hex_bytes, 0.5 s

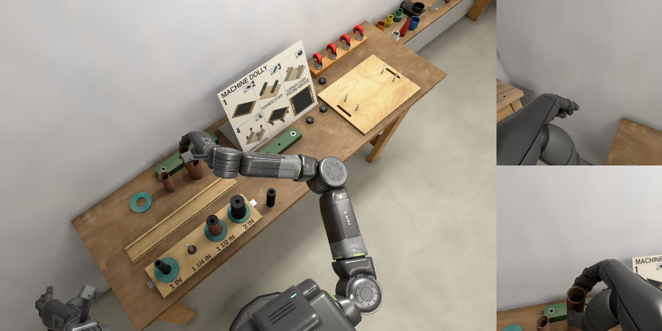R -220 898 519, -60 80 5, -16 -17 97, 24, tips 14 26 124, 25 65 125, 6 65 125, -10 43 56, -22 42 51. L -469 888 106, -15 82 55, 98 17 2, 96, tips 15 12 123, 21 -106 124, 4 -106 125, -13 -107 122, -28 -104 102. Base. Camera 1200, -2 89 46, 100 3 0

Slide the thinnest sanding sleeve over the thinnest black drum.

A8A2E48EA93884B675E818008008007FD7F47F1800800800800800800800800800800800800800800800000800800800800800800800800800800800800800800800800800800
